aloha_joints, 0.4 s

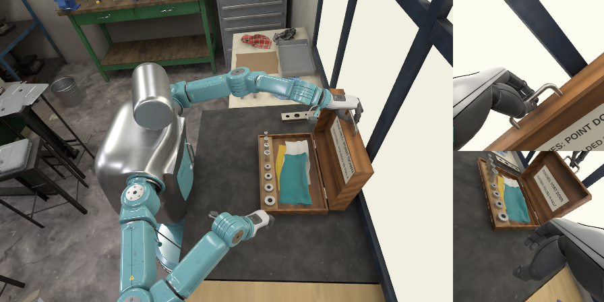R joints 101 81 -84 130 -93 58 -168, 442 -263 153, 0 0 -100, 77 64 0, 49, tips 15 15 125, 21 78 126, 4 79 126. L joints 110 8 -80 52 42 -59 53, 785 71 311, 45 0 -89, -89 -1 -45, 0, tips 16 -44 123, 24 -51 124, 5 -49 123. Torso joints 223. Base. Camera 460 -613 1005, -13 63 -77, 99 5 -12
[1.926, 0.136, -1.399, 0.900, 0.740, -1.038, 0.926, 0.00, 0.016, -0.044, 0.123, 0.024, -0.051, 0.124, 0.005, -0.049, 0.123, 1.768, 1.411, -1.460, 2.273, -1.629, 1.019, -2.938, 0.51, 0.015, 0.015, 0.125, 0.021, 0.078, 0.126, 0.004, 0.079, 0.126, 0.223, 0.000, 0.000, 0.000]

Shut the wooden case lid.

[1.931, 0.156, -1.396, 0.952, 0.735, -1.065, 0.943, 0.00, 0.018, -0.067, 0.111, 0.019, -0.036, 0.117, 0.005, -0.044, 0.120, 1.767, 1.414, -1.460, 2.276, -1.630, 1.017, -2.939, 0.51, 0.015, 0.015, 0.125, 0.021, 0.078, 0.126, 0.004, 0.079, 0.126, 0.224, 0.000, 0.000, 0.000]
